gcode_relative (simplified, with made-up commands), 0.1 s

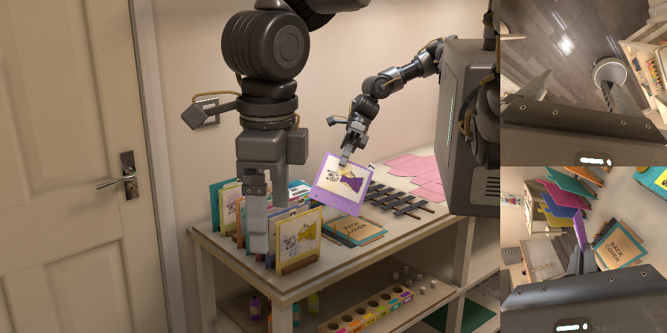R 365 -387 992, 25 73 -64, 25 -68 -68, 4. L 383 501 1247, 0 0 -100, 0 -100 0, 110. Base. Camera 258 1029 1521, 25 -90 -35, -97 -25 -4

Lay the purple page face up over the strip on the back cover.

T1 G91 G1 X-5.4 Y-0.6 Z-8.1 A3.6 B0.0 C-2.5 S0.0
